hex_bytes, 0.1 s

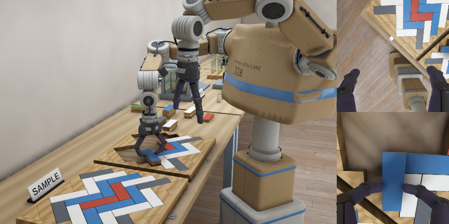R -75 591 1323, 0 100 0, 91 0 41, 32, tips 0 -25 131, 0 24 131. L 52 308 998, 0 100 0, -42 0 91, 126, tips 0 75 146, 0 -74 147. Base. Camera 638, 0 30 96, 100 1 0

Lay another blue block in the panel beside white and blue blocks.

8007FE814800800800DC8800800800800800800800800800800800800000800800800800800800800800800
